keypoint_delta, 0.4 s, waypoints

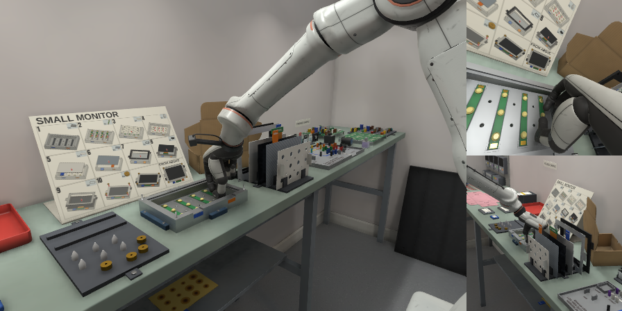R -61 330 796, -3 100 2, -34 -3 94, 6, tips 24 46 155, 25 86 157, 9 62 100, -14 57 87, -31 57 79. Base. Camera 339, 0 25 97, 100 2 0

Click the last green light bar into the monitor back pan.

R504481501507501499502500506t500500500i500500500m500500504r500499506l501499505 B500500500
